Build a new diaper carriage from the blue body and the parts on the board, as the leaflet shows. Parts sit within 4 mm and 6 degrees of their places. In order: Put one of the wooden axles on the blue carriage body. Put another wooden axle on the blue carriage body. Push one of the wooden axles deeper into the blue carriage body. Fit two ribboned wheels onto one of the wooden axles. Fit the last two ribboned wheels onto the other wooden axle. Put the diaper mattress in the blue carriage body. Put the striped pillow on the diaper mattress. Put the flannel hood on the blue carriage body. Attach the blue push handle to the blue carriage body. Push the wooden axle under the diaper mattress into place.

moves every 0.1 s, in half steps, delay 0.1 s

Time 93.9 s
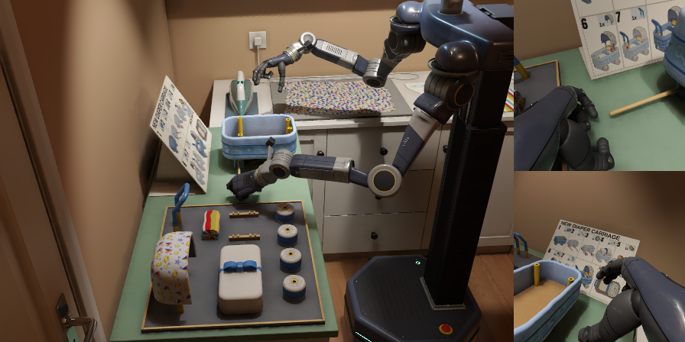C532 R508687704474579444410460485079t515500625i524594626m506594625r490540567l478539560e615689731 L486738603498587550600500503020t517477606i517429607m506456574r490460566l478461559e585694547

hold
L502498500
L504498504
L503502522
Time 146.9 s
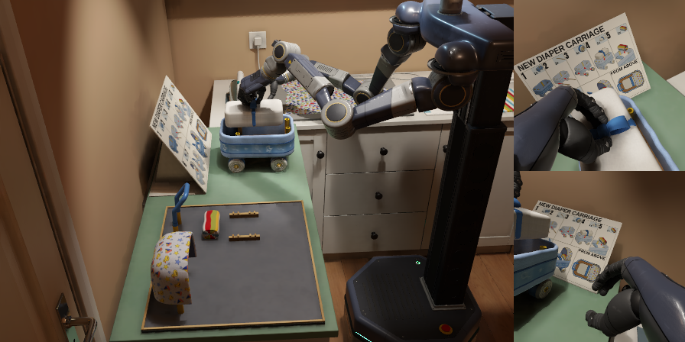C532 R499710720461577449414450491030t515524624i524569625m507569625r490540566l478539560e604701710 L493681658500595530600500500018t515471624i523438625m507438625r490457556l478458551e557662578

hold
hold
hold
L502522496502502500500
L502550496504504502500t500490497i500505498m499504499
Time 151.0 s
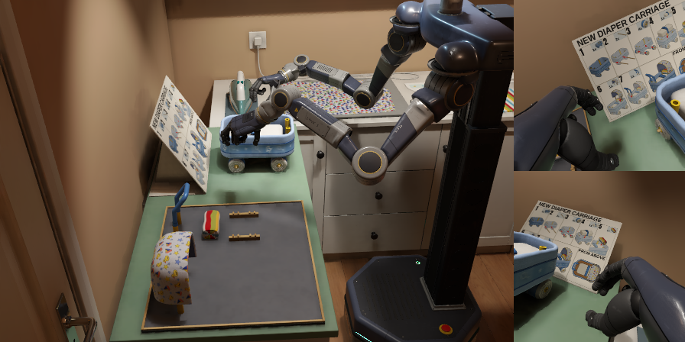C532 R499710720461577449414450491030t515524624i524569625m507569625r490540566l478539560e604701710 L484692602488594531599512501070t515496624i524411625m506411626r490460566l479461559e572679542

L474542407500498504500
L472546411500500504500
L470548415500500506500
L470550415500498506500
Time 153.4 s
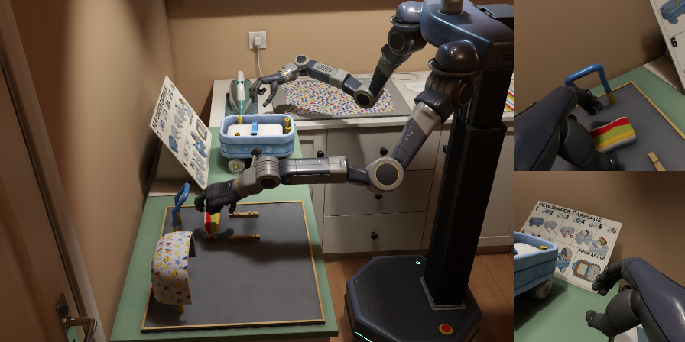C532 R499710720461577449414450491030t515524624i524569625m507569625r490540566l478539560e604701710 L466720556480593530598520503070t515496624i524411625m506411626r490460566l479461559e580682535

L484550500500502502500
L492544500
L498534500
L502518498
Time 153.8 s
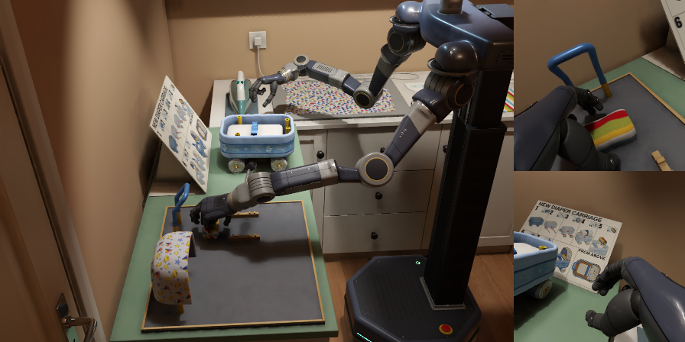C532 R499710720461577449414450491030t515524624i524569625m507569625r490540566l478539560e604701710 L462732556480593531598521501070t515496624i524411625m506411626r490460566l479461559e575681541

hold
hold
L502498500t500496500i500505500m500504500
Lt500495500i500506500m500505500
Lt500495500
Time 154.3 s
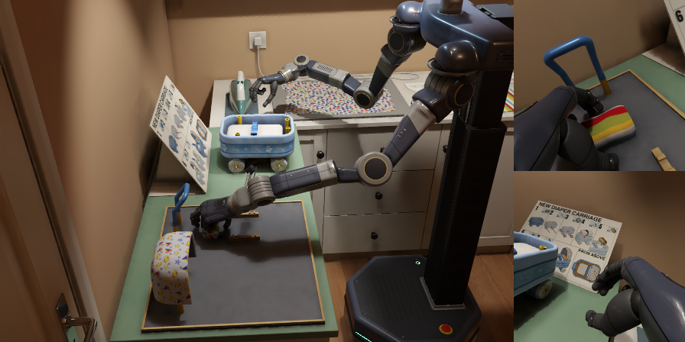C532 R499710720461577449414450491030t515524624i524569625m507569625r490540566l478539560e604701710 L462734556480593531598521501069t515495624i524412625m506411626r490460566l479461559e574681542

Lt500495500i500505500m500505500
Lt500496500i500505500m500505500
Lt500496500i500505500m500505500
Lt500496500i500505500m500505500
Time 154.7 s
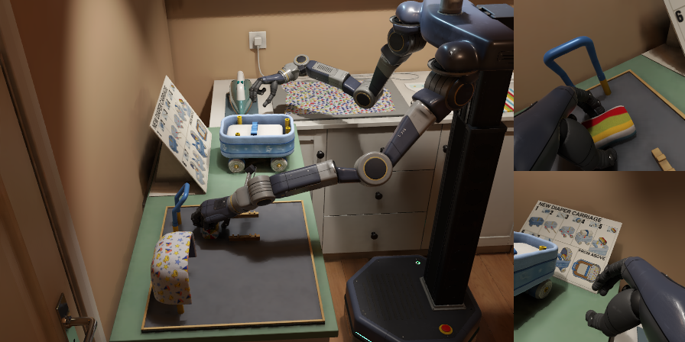C532 R499710720461577449414450491030t515524624i524569625m507569625r490540566l478539560e604701710 L461733556480593531598521501054t515489624i524420625m506419626r490460566l479461559e574681542

Lt500496500i500505500m500506500
Lt500496500i500505500m500506500
Lt500501500i500499500m500506500
Lt500498500i500501500m500501499
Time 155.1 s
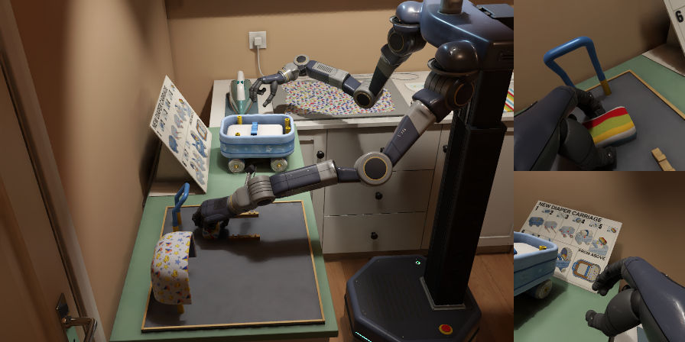C532 R499710720461577449414450491030t515524624i524569625m507569625r490540566l478539560e604701710 L461733556480593531598521501047t515486624i524424625m506424626r490460566l479461559e574681542

Lt500493500i500502500m500502499r500500499l500500499
Lt501488498i499505499m500503498r500500497l501500497
Lt501487498i499505499m500505498
Lt500487498i499507499m500507498r500500497
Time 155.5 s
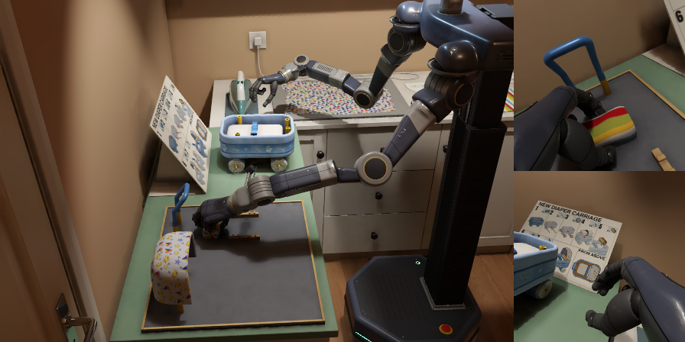C532 R499710720461577449414450491030t515524624i524569625m507569625r490540566l478539560e604701710 L461733556480593531598521501045t515485624i524424625m506425625r490460564l479461558e574681542

Lm500507499r500500497l501500498
Ll500500498
Lr500500497l500500498
Lr500500497l500500498
L506492500
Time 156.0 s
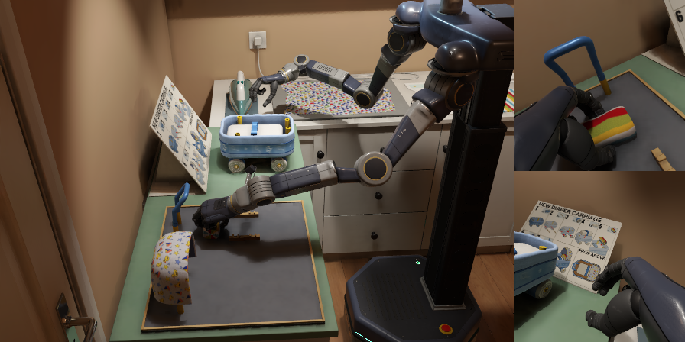C532 R499710720461577449414450491030t515524624i524569625m507569625r490540566l478539560e604701710 L461733556480593531598521501044t515484624i523425625m506426625r490460561l479461555e574681542

L514466498i500506499r500499497l500499498
L524438503
L532422521e527502463
L535418545r499499499l500499499
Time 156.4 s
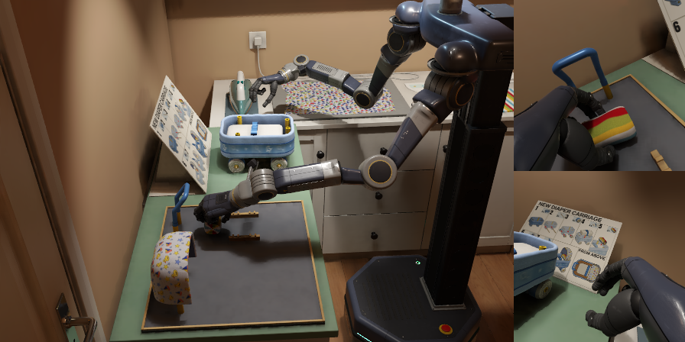C532 R499710720461577449414450491030t515524624i524569625m507569625r490540566l478539560e604701710 L464727556479593531598521501044t515485624i524425625m506426625r490459557l479460552e578683538

L528428571
L522444591
L518452600500502498500r500499499l500499499
L518452598
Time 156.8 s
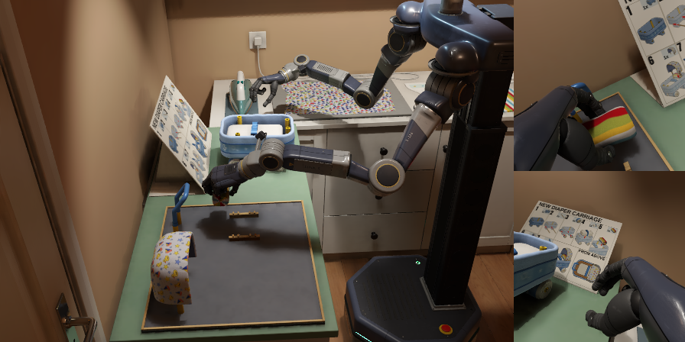C532 R499710720461577449414450491030t515524624i524569625m507569625r490540566l478539560e604701710 L470711571479593530598521501044t515485624i524425625m506426625r490458557l478459552e581683535

L520450596502502500500e476488519
L520450596502504500500e471484521
L520452598e467482529
L520454598e465482537
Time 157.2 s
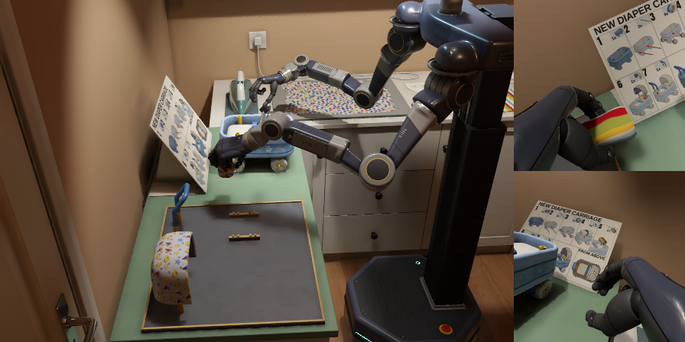C532 R499710720461577449414450491030t515524624i524569625m507569625r490540566l478539560e604701710 L473701593480593531598521500044t515485624i524425625m506426625r490458556l478458551e576681540

L518460600e465480543
L514468602e463478549
L512478604500502500500e465478557
L510490606e469480563
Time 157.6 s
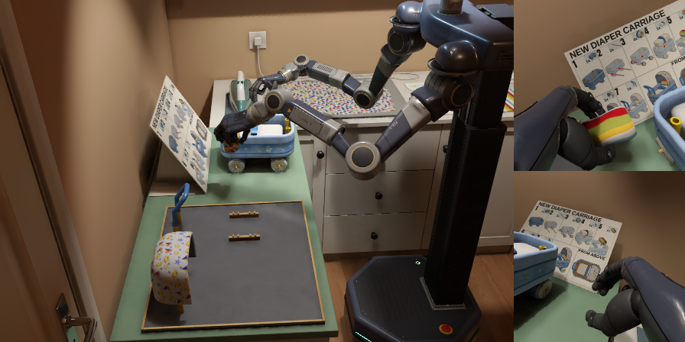C532 R499710720461577449414450491030t515524624i524569625m507569625r490540566l478539560e604701710 L477692615481593531598521499044t515485624i524425625m506426625r490458556l478458551e568677549

L507498608e472480569
L508506606e476480573
L506508606e480478578
L504508600
